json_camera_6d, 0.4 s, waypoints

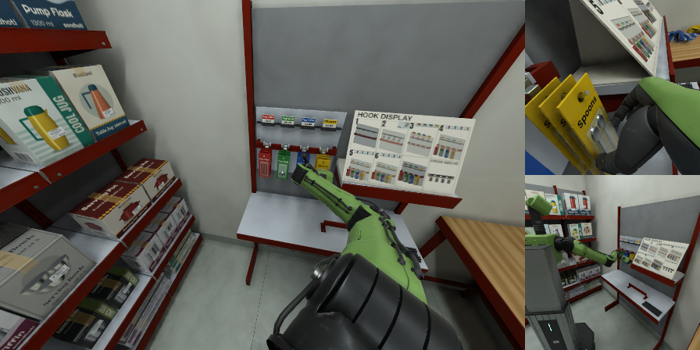R 286 5 855, 15 3 99, 98 14 -16, 27, tips 15 18 124, 15 73 125, 7 45 63, -10 43 56. Base. Head -44 38. Camera 833, 0 -79 -62
{"arm": {"position": [0.286, 0.005, 0.855], "rotation": [0.140, -0.990, 0.010, 0.978, 0.136, -0.155], "gripper": 0.027, "thumb": [0.015, 0.018, 0.124], "index": [0.015, 0.073, 0.125], "middle": [0.007, 0.045, 0.063], "ring": [-0.010, 0.043, 0.056]}, "base": [0.000, 0.000, 0.000], "head": [-0.775, 0.664]}

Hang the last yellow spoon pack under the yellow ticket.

{"arm": {"position": [0.287, 0.006, 0.856], "rotation": [0.140, -0.990, 0.012, 0.978, 0.136, -0.155], "gripper": 0.034, "thumb": [0.015, 0.013, 0.124], "index": [0.015, 0.079, 0.125], "middle": [0.007, 0.045, 0.064], "ring": [-0.010, 0.043, 0.057]}, "base": [0.000, 0.000, 0.000], "head": [-0.774, 0.665]}
